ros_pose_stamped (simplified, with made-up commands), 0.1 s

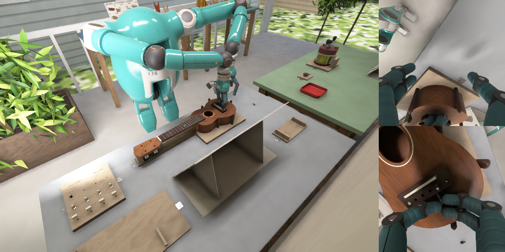R 428 204 68, 7 1 -100, -91 42 -6, 0, tips 0 -9 129, 12 9 131, -12 6 130. L 332 306 59, 18 -21 -96, 77 64 0, 89, tips 0 54 145, 12 -53 147, -12 -53 147. Base. Camera 1004 -347 646, -63 37 -68, 54 84 -3
right_pose: {position: {x: 0.4281, y: 0.2036, z: 0.0683}, orientation: {x: -0.539, y: 0.842, z: -0.014, w: 0.032}}
right_gripper: {position: 0.0000}
right_thumb: {thumb_x: 0.0000, thumb_y: -0.0093, thumb_z: 0.1292}
right_index: {index_x: 0.0115, index_y: 0.0088, index_z: 0.1306}
right_middle: {middle_x: -0.0115, middle_y: 0.0062, middle_z: 0.1299}
left_pose: {position: {x: 0.3320, y: 0.3058, z: 0.0588}, orientation: {x: 0.418, y: 0.897, z: -0.059, w: 0.129}}
left_gripper: {position: 0.0894}
left_thumb: {thumb_x: 0.0000, thumb_y: 0.0538, thumb_z: 0.1453}
left_index: {index_x: 0.0115, index_y: -0.0529, index_z: 0.1467}
left_middle: {middle_x: -0.0115, middle_y: -0.0526, middle_z: 0.1466}
base: {forward: 0.0000, left: 0.0000, turn_left: 0.000}

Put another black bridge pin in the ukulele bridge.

right_pose: {position: {x: 0.4285, y: 0.1946, z: 0.0863}, orientation: {x: -0.535, y: 0.844, z: -0.012, w: 0.040}}
right_thumb: {thumb_x: 0.0000, thumb_y: -0.0082, thumb_z: 0.1281}
right_index: {index_x: 0.0115, index_y: 0.0074, index_z: 0.1299}
right_middle: {middle_x: -0.0115, middle_y: 0.0060, middle_z: 0.1299}
left_pose: {position: {x: 0.3318, y: 0.3058, z: 0.0591}, orientation: {x: 0.418, y: 0.897, z: -0.059, w: 0.129}}
left_gripper: {position: 0.0893}
left_index: {index_x: 0.0115, index_y: -0.0529, index_z: 0.1469}
left_middle: {middle_x: -0.0115, middle_y: -0.0530, middle_z: 0.1468}
